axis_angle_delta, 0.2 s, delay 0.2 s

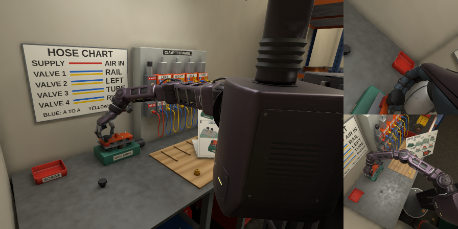R 530 -466 125, 0 0 -100, 77 63 0, 25, tips 13 20 105, 20 58 105, 5 58 105, -8 35 47, -18 35 43. Base. Camera 203 325 497, 4 -95 -30, -100 -5 4

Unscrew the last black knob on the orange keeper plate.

position: 0.0 0.0 0.0; rotation: 0.01 0.00 -1.00 12.2; gripper: 3.1; thumb: 0.1 -0.4 0.0; index: 0.0 0.4 0.0; middle: 0.0 0.4 0.0; ring: 0.0 -0.1 0.1; little: 0.1 -0.1 0.1
base: 0.0 0.0 0.0
